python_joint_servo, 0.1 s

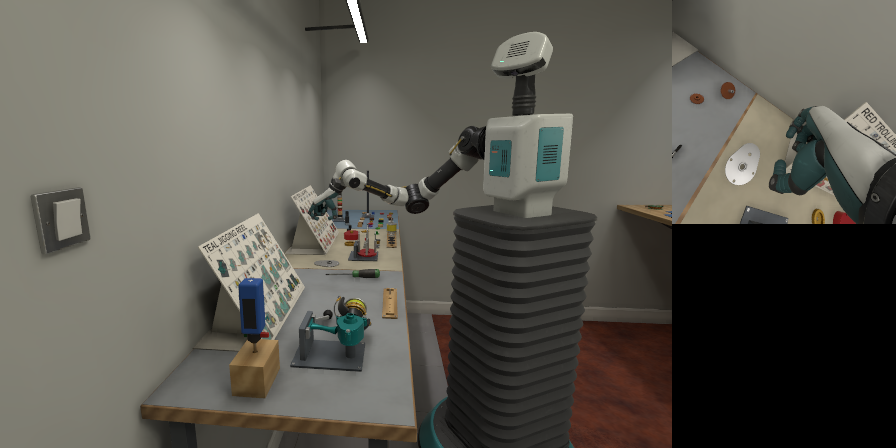R joints 17 44 99 22 -87 34, 478 -503 983, -7 -3 -100, 84 -55 -4, 22, tips 17 21 106, 17 73 107, 6 44 75, -10 40 66, -21 39 60. Torso joints 390. Base. Camera 961 944 1300, -34 -92 -21, -94 35 -2
arm.servo_j([0.301, 0.762, 1.736, 0.386, -1.525, 0.601])
arm.gripper.move(0.022)
arm.move_thumb(0.017, 0.021, 0.106)
arm.move_index(0.017, 0.073, 0.107)
arm.move_middle(0.006, 0.044, 0.075)
arm.move_ring(-0.010, 0.040, 0.066)
arm.move_little(-0.021, 0.039, 0.060)
torso.move(0.390)
base.move(0.000, 0.000, 0.000)

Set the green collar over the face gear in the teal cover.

arm.servo_j([0.296, 0.770, 1.738, 0.393, -1.521, 0.606])
arm.move_ring(-0.010, 0.040, 0.065)
base.move(-0.005, -0.023, -0.039)
